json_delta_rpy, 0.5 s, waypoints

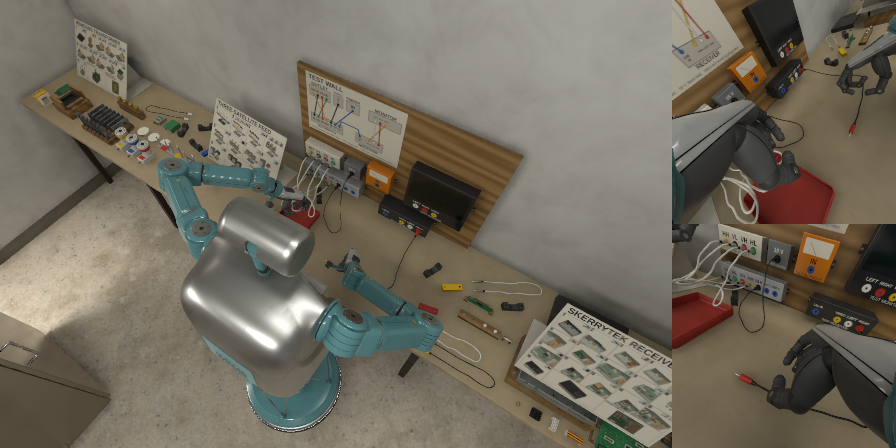R 377 -28 80, -2 45 -89, 100 3 -1, 10, tips 18 29 106, 18 65 108, 6 43 74. L 413 204 183, -14 -22 -97, -85 53 0, 10, tips 17 -29 106, 17 -66 108, 7 -44 74. Base. Camera -203 -376 1418, 45 29 -84, 55 -83 1

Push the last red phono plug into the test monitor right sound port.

{"right": {"position": {"x": -1.3, "y": 14.2, "z": -34.9}, "rotation": {"roll": 0.3, "pitch": -0.3, "yaw": -2.6}, "thumb": {"thumb_x": 0.0, "thumb_y": 0.0, "thumb_z": 0.3}, "index": {"index_x": 0.0, "index_y": 0.3, "index_z": -0.3}, "middle": {"middle_x": 0.0, "middle_y": 0.1, "middle_z": 0.2}}, "left": {"position": {"x": -0.1, "y": 0.0, "z": 0.0}, "thumb": {"thumb_x": 0.0, "thumb_y": -0.1, "thumb_z": 0.0}, "index": {"index_x": -0.1, "index_y": 0.7, "index_z": 0.0}, "middle": {"middle_x": 0.0, "middle_y": -0.1, "middle_z": 0.2}}, "base": {"forward": 0.0, "left": -0.3, "turn_left": 0.0}}
